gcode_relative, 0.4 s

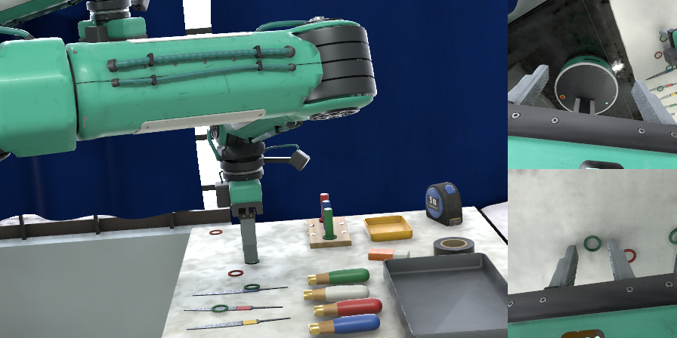R 623 -163 22, 1 1 -100, -77 -64 -1, 39. L 587 50 275, 0 0 -100, 0 -100 0, 110. Camera -387 -956 466, 77 59 -24, 59 -80 -8

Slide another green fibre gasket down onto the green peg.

T1 G91 G1 X0.5 Y-0.8 Z-9.9
